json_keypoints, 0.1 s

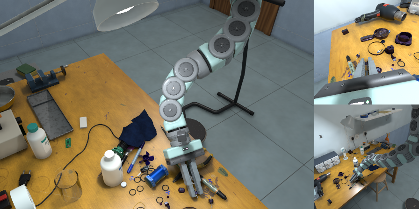R 488 354 19, 16 75 -64, 98 -22 0, 14. Base. Camera 830 632 749, -43 -61 -67, -82 57 1
{"arm": {"points": [469.0, 264.4, 96.2, 472.1, 357.7, 19.1, 504.8, 350.5, 18.9]}, "base": [0.0, 0.0, 0.000]}

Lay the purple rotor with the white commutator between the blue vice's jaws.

{"arm": {"points": [470.4, 275.5, 98.3, 475.5, 368.4, 21.1, 504.6, 361.9, 21.0]}, "base": [0.1, 0.1, 0.000]}
